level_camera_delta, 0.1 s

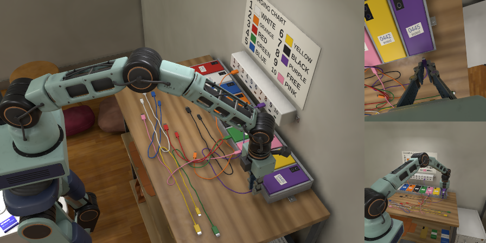R 225 1026 718, 6 100 3, 37 0 -93, 11. Base. Camera 1087, -1 71 70, 100 1 0

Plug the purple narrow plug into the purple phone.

R502500501500500500489
